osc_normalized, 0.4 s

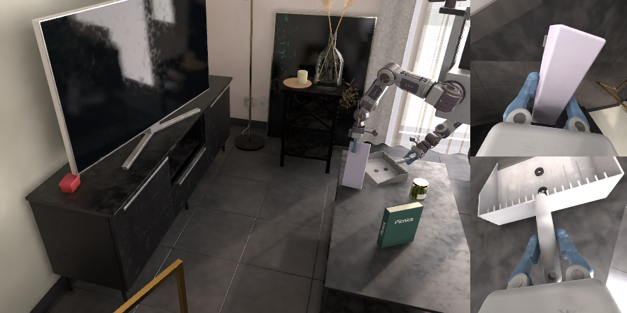R 193 -110 444, 45 59 -67, 79 -61 0, 21. L 390 215 602, -6 25 -97, -22 94 26, 29. Base. Camera -217 1998 1648, 53 -67 -52, -79 -61 -1

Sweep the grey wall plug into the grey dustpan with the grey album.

[0.000, 0.000, 0.000, 0.000, 0.000, 0.000, 0.62, -0.050, -0.259, 0.007, -0.007, 0.004, -0.454, 1.00, 0.000, 0.000, 0.000]
